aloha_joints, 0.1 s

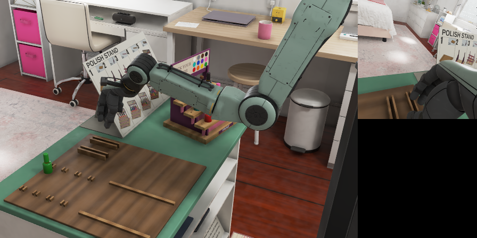R joints 25 13 91 -17 -67 53, 628 -291 145, 28 8 -96, 33 -94 2, 22, tips 19 36 149, 30 76 150, 9 77 150, -13 49 80. Torso joints 706. Base. Camera 480 900 803, -6 -87 -48, -100 6 2
[0.440, 0.232, 1.593, -0.304, -1.173, 0.917, 0.19, 0.019, 0.036, 0.149, 0.030, 0.076, 0.150, 0.009, 0.077, 0.150, -0.013, 0.049, 0.080, 0.706, 0.000, 0.000, 0.000]

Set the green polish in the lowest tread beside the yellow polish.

[0.379, 0.307, 1.466, -0.306, -1.117, 0.936, 0.19, 0.019, 0.036, 0.149, 0.030, 0.076, 0.150, 0.009, 0.077, 0.150, -0.013, 0.049, 0.080, 0.706, 0.000, 0.000, 0.000]
